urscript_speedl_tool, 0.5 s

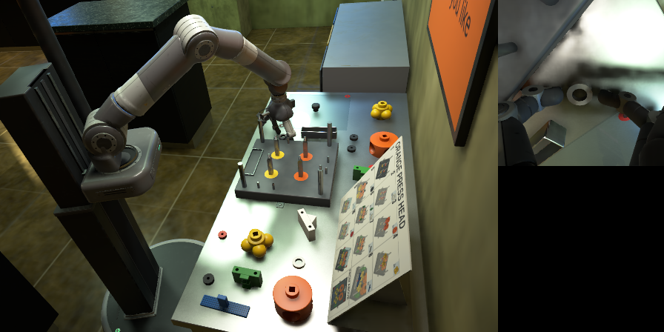R 21 858 1213, 0 100 -1, -44 0 90, 46, tips 0 -36 158, 30 125 157, 0 33 160, -30 125 157. Base. Camera 863, -9 63 77, 99 14 0

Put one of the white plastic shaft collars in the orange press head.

speedl(in_tool([0.000, 0.000, 0.006, 0.00, 0.00, 0.00]), a=5)
rq_move(191)
set_thumb([0.000, 0.008, -0.002])
set_index([0.000, 0.000, 0.000])
set_middle([0.000, -0.010, 0.000])
set_ring([0.000, 0.000, 0.000])
set_base([0.000, 0.000, 0.000])
